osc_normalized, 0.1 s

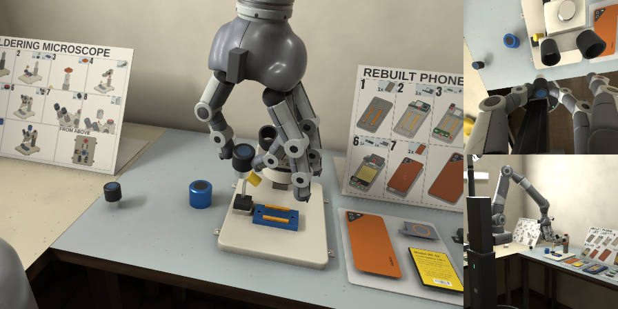R 416 -193 207, 10 6 -99, -27 -96 -8, 26, tips 0 -25 175, 30 95 176, 0 24 177, -30 94 176. Base. Camera 33 -235 407, 87 13 -47, 18 -98 5

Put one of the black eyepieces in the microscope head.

[0.015, -0.131, 0.089, 0.008, -0.105, -0.022, 0.85, 0.000, 0.000, 0.000, 0.000, 0.000, 0.000, 0.000, 0.000, 0.000, 0.000, 0.000, 0.000, 0.000, 0.000, 0.000]
